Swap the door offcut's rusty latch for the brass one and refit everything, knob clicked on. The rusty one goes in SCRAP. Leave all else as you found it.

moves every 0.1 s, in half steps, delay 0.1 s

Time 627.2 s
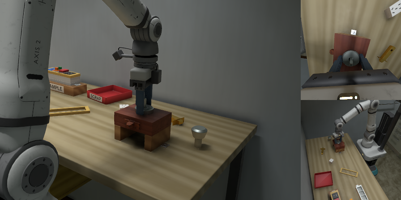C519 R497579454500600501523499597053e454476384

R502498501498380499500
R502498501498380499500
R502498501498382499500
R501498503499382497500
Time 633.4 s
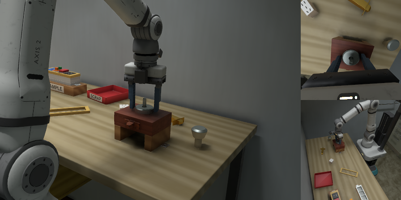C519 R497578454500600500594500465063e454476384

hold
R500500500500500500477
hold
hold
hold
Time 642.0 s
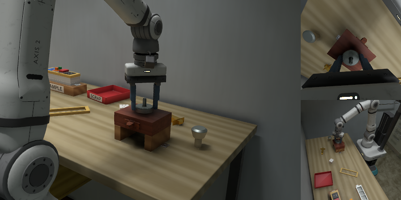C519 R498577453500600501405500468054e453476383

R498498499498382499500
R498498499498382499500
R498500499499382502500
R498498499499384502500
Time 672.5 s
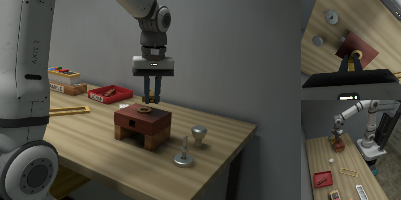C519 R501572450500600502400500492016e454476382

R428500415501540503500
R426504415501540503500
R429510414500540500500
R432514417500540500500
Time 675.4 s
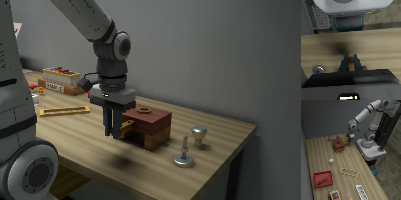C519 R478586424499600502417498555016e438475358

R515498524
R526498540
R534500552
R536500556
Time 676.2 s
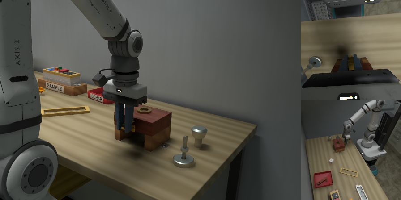C519 R486586436499600500417499555016e446474371

R520500533
hold
hold
hold
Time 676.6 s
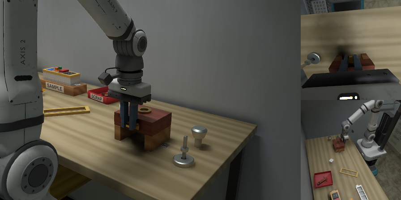C519 R487586438499600501417499555016e447474374

R509498515
R512498518
R514500522
R515500524
R501500503500500500500
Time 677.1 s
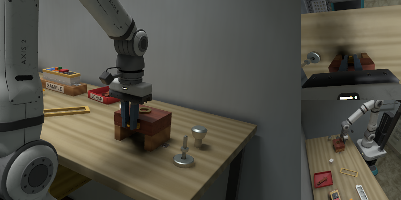C519 R488586439499600500417499555016e448475374

R503500503503500499500
hold
hold
hold
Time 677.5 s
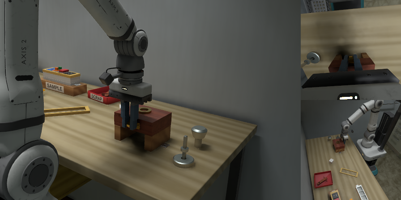C519 R488586439499600501417499555016e448475374

hold
R500498500503500499500
R498500499503500499516
R497500497
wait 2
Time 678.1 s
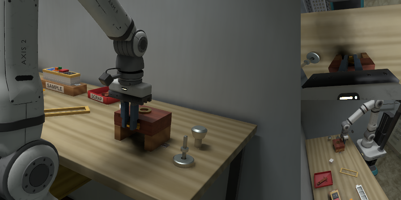C519 R488586439500600502417499555026e447474373

R500500500
hold
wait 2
R499486497
R499470497
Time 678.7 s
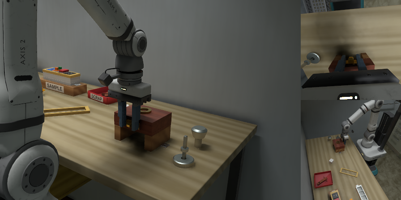C519 R487586439500600502417499555032e447474372

R501454494
R509450491
R533458480
R560472468
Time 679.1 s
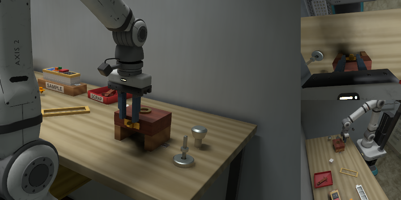C519 R488579437500600502417498555032e444474368

R584488459
R595498453498500499500
R598504452
R595508453
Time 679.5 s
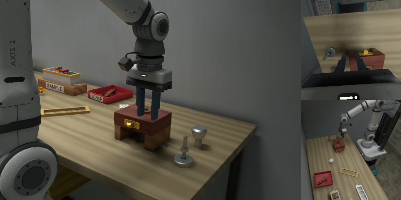C519 R505575429499600502417498555032e447474370

R581508460
R567508467
R551506474
R539506482
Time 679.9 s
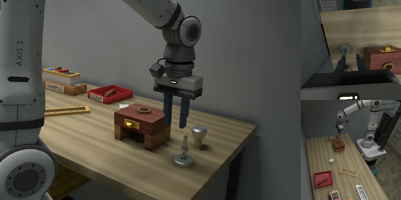C519 R519576422499600502417498555032e452475373

R522504490
hold
hold
hold
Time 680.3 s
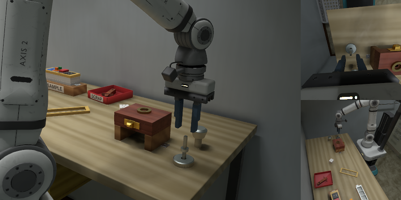C519 R524577419500600502417499555032e455475374

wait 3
R500510500
R500522500
R500538500
R502544501
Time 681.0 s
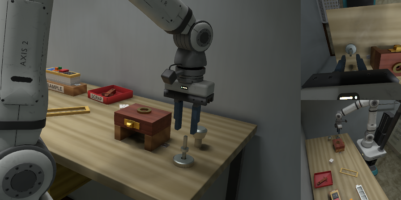C519 R524579419500600502417499555032e456475375

R500538500
R500526500
R500512500
hold
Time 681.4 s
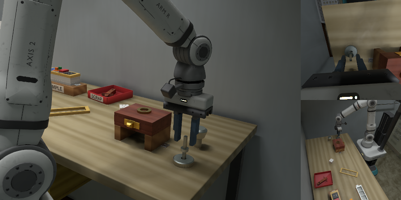C519 R524587419500600502417499555032e459476377

hold
R500498500500500500468
hold
hold
hold
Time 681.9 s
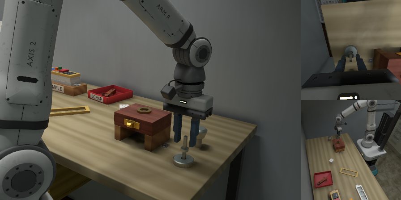C519 R524587419500600502417499555023e460476377

hold
hold
hold
hold
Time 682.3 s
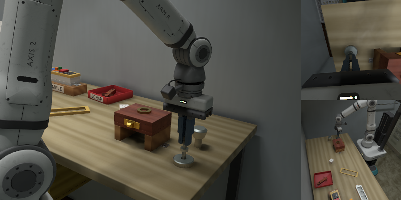C519 R524587419500600502417499555006e460476377

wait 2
R500486500
R500470500
R497442503
R491422509
R478412525
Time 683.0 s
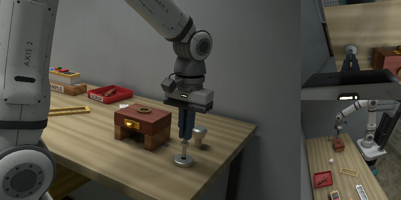C519 R524580420500600502417499555006e455475374

R465416544
R453432562
R444450571
R436468579
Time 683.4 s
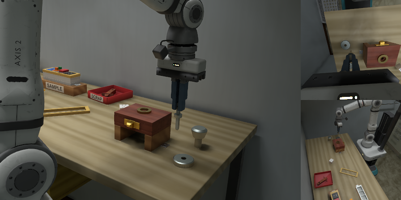C519 R518565427500600501417499555006e450474372

R435480583
R437490583
R439498578
R449506565
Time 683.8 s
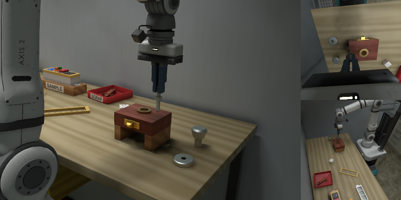C519 R504560445500600501417500555006e449475375

R462516546
R480522526
R491522509
hold
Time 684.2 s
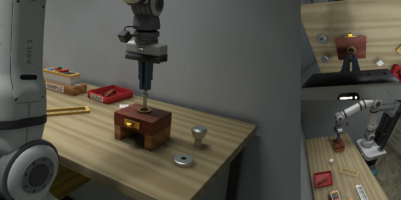C519 R497563453500600501417499555006e450475378

R501506498
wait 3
R500500500
R500502500
R500506500
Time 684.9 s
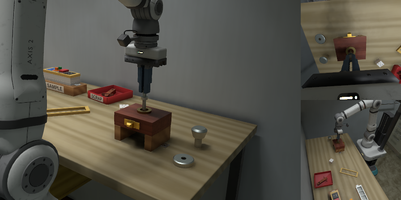C519 R497565453500600502417499555006e450475378

R500508500
R500510500
R500512500
R500512500
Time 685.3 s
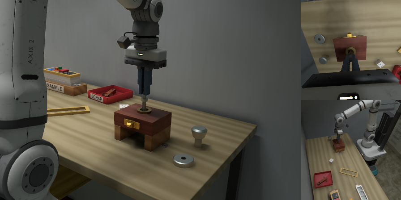C519 R497567453500600501417499555006e451475379

R500512500
R500512500
R500512500
R500512500
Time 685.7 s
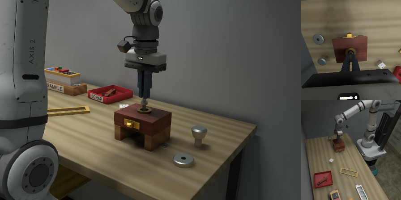C519 R497569453500600501417499555006e451475380

R500510500
R500512500
R500512500
R500512500
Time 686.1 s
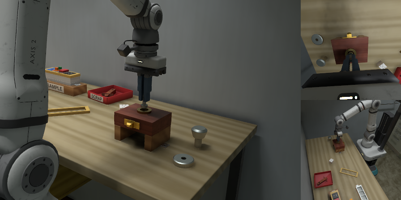C519 R497571453500600501417499555006e452475380

R500512500
R500512500
R500512500
R500510500
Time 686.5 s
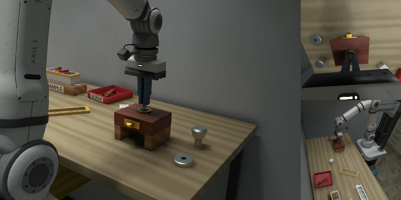C519 R497574453500600501417499555006e452476381

R500508500
R500500500
hold
hold
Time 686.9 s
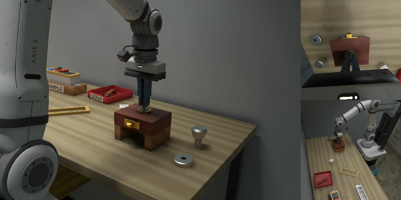C519 R497574453500600501417499555006e452476381

hold
hold
hold
R500500500500500500518
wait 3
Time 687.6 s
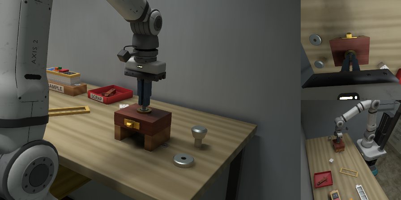C519 R497574453500600502417499555016e452476381

hold
hold
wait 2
R500484500
R501468498500498500540
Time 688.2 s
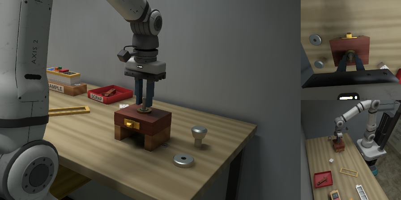C519 R497574454500600501417499555024e452476381

R503450493500494500540
R512446483500486500540
R531460461500468500540
R550488437500450500533
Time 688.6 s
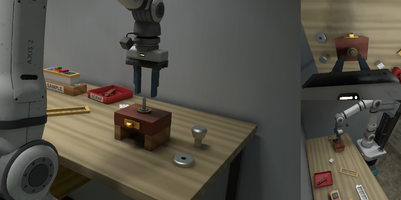C519 R499565451500600502413499549047e451475378

R563514423500438500500
R565532417500434500500
R564544419498434499500
R564554421498434499500
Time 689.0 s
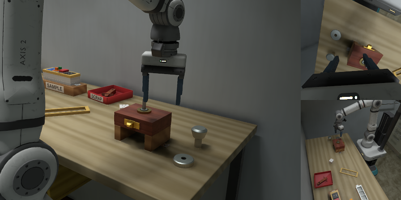C519 R511568436499600503400498509076e450475374

R559566428499434497500
R553576436499434497500
R538580454499434497500
R525576469498436499500
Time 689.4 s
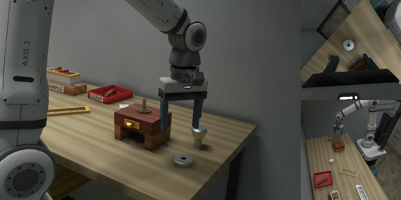C519 R522581423499600502406500465076e455475375

R512560483500446500500
R505538494500460500500
R501518498501478498500
R500506500
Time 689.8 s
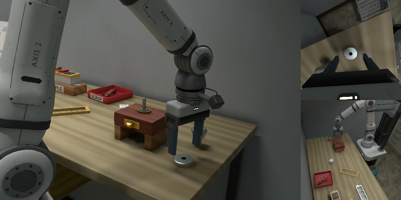C519 R525592420498600502424500436076e462477379

hold
hold
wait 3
R500508500
R500520500
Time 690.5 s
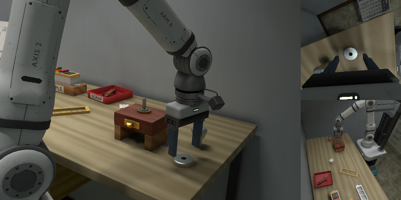C519 R525592420499600502424500435076e463477379

R500530500
R500534500
R500530500
R500522500
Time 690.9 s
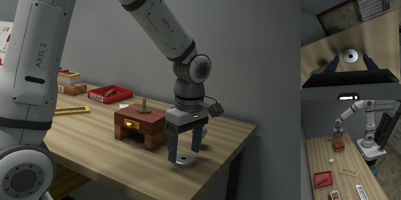C519 R524598420499600502424500435076e467478381

R500510500
hold
hold
R500500500500500500464
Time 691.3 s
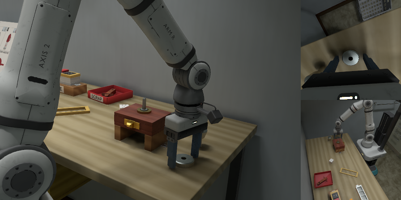C519 R524600420499600502424500435076e467478382

hold
hold
hold
hold
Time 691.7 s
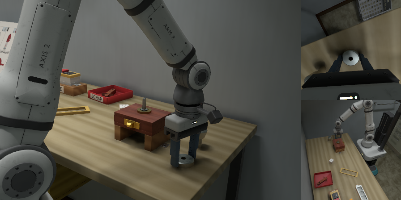C519 R524600420499600502424500435055e467478382

hold
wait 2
R500484500500498500500
R499464502500492500500
R494434508500472500500
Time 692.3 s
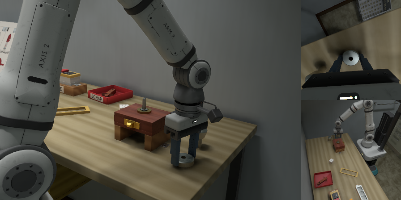C519 R525599420499600502425500434054e467478382

R485412515500448500500
R473402532500428500500
R463406545498418499500
R454418558497412501500
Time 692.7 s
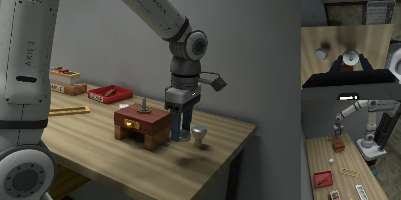C519 R521581424499600501455501411054e458476377

R448428569499412502500
R441438574501412503500
R437446577502412501500
R436458579502412501500
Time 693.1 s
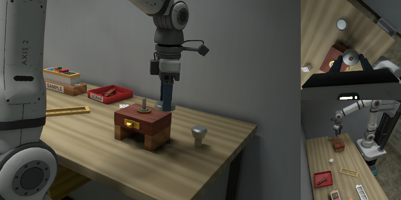C519 R508566440499600500522500403054e451475375

R439474578500414500500
R452500564499424502500
R464524545501438503500
R483534523502464501500
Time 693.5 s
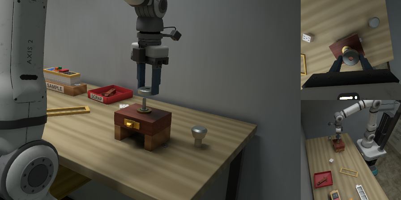C519 R499564451499600499565500424054e451475378

R492530508502486501500
R498518499500498500500
hold
hold
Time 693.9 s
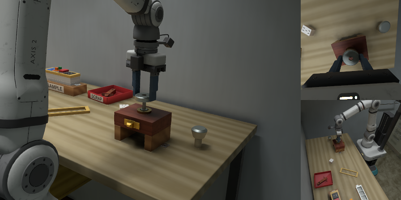C519 R497569453499600499573500432054e452476381

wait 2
R502500501
R502504501
R502508501
R500510500
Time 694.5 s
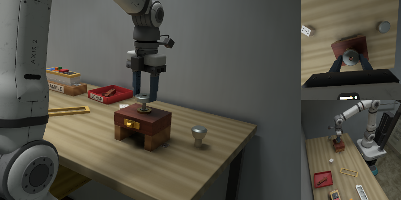C519 R498570453499600499573500432054e452476381

R498512499
R498512499
R500512500
R500510500
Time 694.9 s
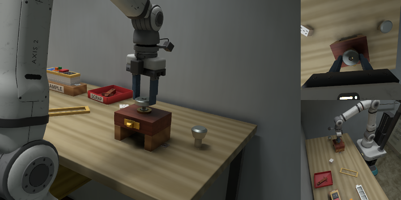C519 R497572453499600499573500432054e453476382

R500512500
R500512500
R500512500
R500510500
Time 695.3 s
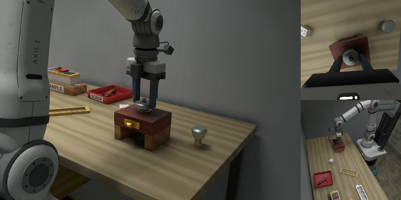C519 R497575453499600499573500432054e453476383

R500512500
R500512500
R500512500
R500512500
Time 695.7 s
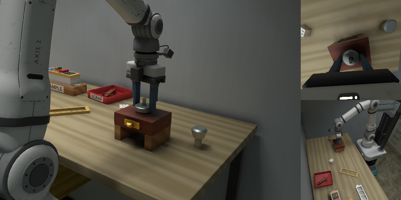C519 R497577454499600499573500432054e454476384

R498512499
R500498500
hold
hold
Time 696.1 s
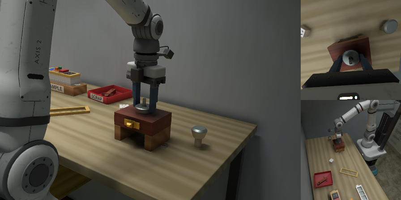C519 R497577454499600499573500432054e454476384

hold
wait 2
R498500499500532500500
R498500499500566500500
R498500499500594500500
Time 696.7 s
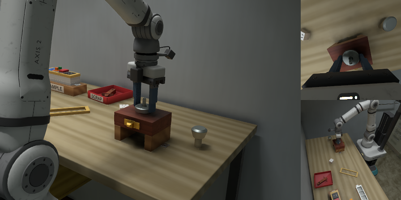C519 R497577454498600499558500418054e454476384

R498500499500608500500
R498500499500618500500
R498500499500620500500
R498500499500620500500
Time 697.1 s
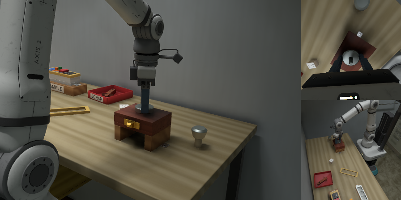C519 R497577454498600500494500400054e454476384

R498500499500618500500
R500500500500618500500
R500500500500620500500
R500500500500620500500
